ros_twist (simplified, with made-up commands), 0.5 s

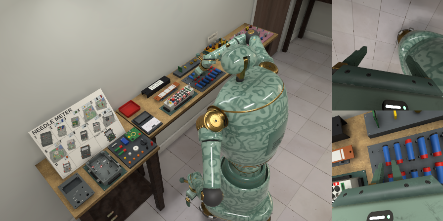R 568 -204 850, 50 0 -87, 0 -100 0, 22. L 109 341 497, 0 0 -100, 1 -100 0, 110. Base. Camera -347 895 1983, 53 -46 -71, -71 -70 -7

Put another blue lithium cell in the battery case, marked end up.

right_twist: {linear: {x: -0.001, y: 0.001, z: -0.037}, angular: {x: 0.00, y: 0.00, z: 0.00}}
right_gripper: {position: 0.022}
left_twist: {linear: {x: 0.000, y: 0.000, z: 0.000}, angular: {x: 0.00, y: 0.00, z: 0.00}}
left_gripper: {position: 0.110}
cmd_vel: {linear: {x: 0.000, y: 0.000}, angular: {z: 0.000}}
